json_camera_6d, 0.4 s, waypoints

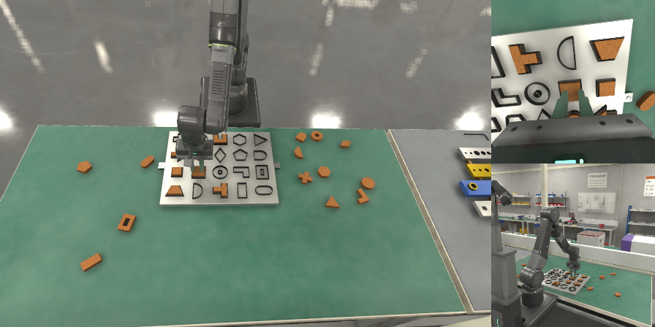R -164 13 974, -7 59 81, -100 -2 -8, 19. Base. Camera 853, 7 -59 -80
{"arm": {"position": [-0.164, 0.013, 0.974], "rotation": [0.032, 0.809, -0.587, -0.997, -0.016, -0.076], "gripper": 0.019}, "base": [0.000, 0.000, 0.000]}

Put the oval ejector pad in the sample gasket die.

{"arm": {"position": [-0.305, -0.031, 0.974], "rotation": [-0.439, 0.706, -0.555, -0.896, -0.393, 0.208], "gripper": 0.040}, "base": [0.000, 0.000, 0.000]}
